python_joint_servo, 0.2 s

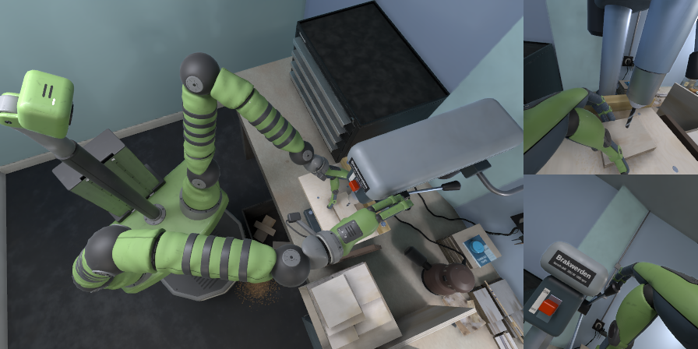R joints -65 45 -34 61 83 32 -77, 583 379 1514, 28 67 -69, 26 64 73, 118, tips 15 -28 141, 24 109 144, 6 110 144. L joints 31 -11 0 134 44 -5 -10, 497 491 1204, 55 -28 -79, -45 -89 0, 70, tips 16 3 145, 24 -82 144, 7 -82 144. Torso joints 579. Camera 503 84 2145, -27 28 -92, 73 68 -1
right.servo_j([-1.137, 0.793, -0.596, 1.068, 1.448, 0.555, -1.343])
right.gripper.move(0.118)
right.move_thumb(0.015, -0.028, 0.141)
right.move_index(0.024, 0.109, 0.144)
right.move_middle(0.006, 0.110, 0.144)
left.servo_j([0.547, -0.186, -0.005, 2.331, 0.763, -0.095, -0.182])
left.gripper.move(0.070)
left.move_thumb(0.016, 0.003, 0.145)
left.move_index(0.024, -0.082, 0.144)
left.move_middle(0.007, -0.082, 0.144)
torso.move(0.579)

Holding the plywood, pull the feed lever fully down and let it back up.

right.servo_j([-1.123, 0.701, -0.554, 1.265, 1.539, 0.590, -1.542])
right.move_index(0.023, 0.106, 0.144)
left.servo_j([0.536, -0.182, -0.020, 2.331, 0.754, -0.095, -0.174])
left.gripper.move(0.056)
left.move_thumb(0.014, -0.012, 0.148)
left.move_index(0.023, -0.073, 0.143)
left.move_middle(0.006, -0.078, 0.143)
